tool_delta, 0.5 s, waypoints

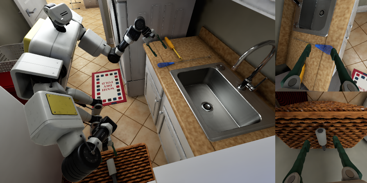R -214 982 231, 8 93 -36, 93 6 37, 88. L 166 575 886, 62 77 -13, -77 58 -27, 76. Camera 1686, -1 77 64, 100 1 0

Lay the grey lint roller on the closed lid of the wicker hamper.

R496500462501499500500 L500500500
